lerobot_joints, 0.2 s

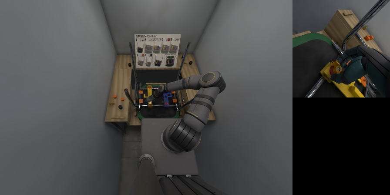R joints 39 70 45 114 -29 22 -82, 365 124 126, -1 -6 -100, -12 99 -5, 32, tips 12 16 105, 20 61 105, 5 61 105. Torso joints 580. Base. Head 0 62. Camera 4 158 913, 47 0 -88, 0 -100 0
{"j1.pos": 39.4, "j2.pos": 69.5, "j3.pos": 44.8, "j4.pos": 114.0, "j5.pos": -28.8, "j6.pos": 21.8, "j7.pos": -82.3, "grip.pos": 40, "thumb_x.pos": 12.2, "thumb_y.pos": 16.3, "thumb_z.pos": 104.5, "index_x.pos": 20.4, "index_y.pos": 60.9, "index_z.pos": 105.1, "middle_x.pos": 4.7, "middle_y.pos": 60.7, "middle_z.pos": 105.4, "t1.pos": 579.5, "forward.pos": 0.0, "left.pos": 0.0, "turn_left.pos": 0.0, "pan.pos": -0.1, "tilt.pos": 62.0}

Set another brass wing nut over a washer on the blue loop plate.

{"j1.pos": 39.4, "j2.pos": 69.5, "j3.pos": 44.8, "j4.pos": 114.0, "j5.pos": -28.8, "j6.pos": 21.9, "j7.pos": -82.3, "grip.pos": 40, "thumb_x.pos": 12.3, "thumb_y.pos": 15.9, "thumb_z.pos": 104.5, "index_x.pos": 20.3, "index_y.pos": 62.3, "index_z.pos": 105.1, "middle_x.pos": 5.7, "middle_y.pos": 61.8, "middle_z.pos": 105.4, "t1.pos": 579.4, "forward.pos": -0.1, "left.pos": 0.0, "turn_left.pos": 0.0, "pan.pos": -0.1, "tilt.pos": 62.0}
